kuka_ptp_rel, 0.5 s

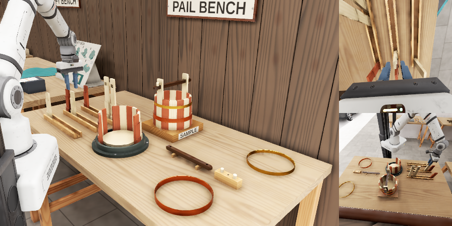R joints 9 40 88 0 53 -43, 653 -98 164, -1 0 -100, -56 83 0, 28. Torso joints 506. Base. Camera -790 -354 547, 93 -14 -35, -15 -99 1

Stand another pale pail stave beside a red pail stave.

PTP_REL {A1 -0.51, A2 0.77, A3 -1.26, A4 -0.51, A5 0.36, A6 0.43}
